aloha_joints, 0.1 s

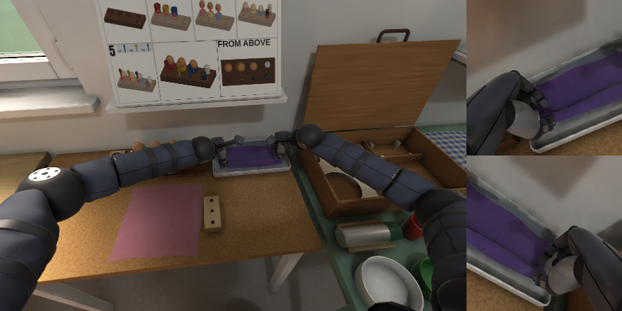R joints 44 49 -52 92 -143 57 -135, 628 -293 61, 8 5 -100, 99 -6 8, 7, tips 15 31 124, 16 62 125, 7 43 74, -10 41 66, -21 39 60. L joints 74 7 -98 69 39 -45 86, 647 -97 60, 6 -31 -95, -99 8 -9, 8, tips 15 -30 124, 16 -63 125, 6 -43 74, -10 -40 66, -21 -39 60. Torso joints 665. Base. Head -12 46. Camera 129 -17 617, 68 -14 -72, -21 -98 0
[1.300, 0.127, -1.715, 1.212, 0.672, -0.790, 1.506, 0.08, 0.015, -0.030, 0.124, 0.016, -0.063, 0.125, 0.006, -0.043, 0.074, -0.010, -0.040, 0.066, -0.021, -0.039, 0.060, 0.771, 0.861, -0.910, 1.609, -2.500, 0.989, -2.359, 0.07, 0.015, 0.031, 0.124, 0.016, 0.062, 0.125, 0.007, 0.043, 0.074, -0.010, 0.041, 0.066, -0.021, 0.039, 0.060, 0.665, 0.000, 0.000, 0.000, -0.208, 0.802]

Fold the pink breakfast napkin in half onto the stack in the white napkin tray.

[1.318, 0.153, -1.711, 1.290, 0.671, -0.851, 1.522, 0.08, 0.015, -0.031, 0.124, 0.016, -0.063, 0.125, 0.006, -0.043, 0.074, -0.010, -0.040, 0.066, -0.021, -0.039, 0.060, 0.766, 0.887, -0.904, 1.674, -2.501, 1.025, -2.331, 0.07, 0.015, 0.031, 0.124, 0.015, 0.063, 0.125, 0.007, 0.043, 0.074, -0.010, 0.041, 0.066, -0.021, 0.039, 0.059, 0.665, 0.000, 0.000, 0.000, -0.207, 0.802]
